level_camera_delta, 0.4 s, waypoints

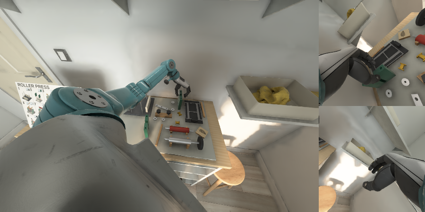R 509 319 -45, 21 88 42, 39 -47 79, 40, tips 15 19 124, 24 74 126, 6 74 125. L 152 485 557, 1 100 0, -99 1 11, 34, tips 15 -22 124, 24 -71 125, 6 -71 125. Base. Head 51 47. Camera 1502, 0 73 68, 100 0 0

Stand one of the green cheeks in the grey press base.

R500500500500500500499t500499500i500500500m500499500 L502532501501501501501t500500500i500500500m500500500 B500500500
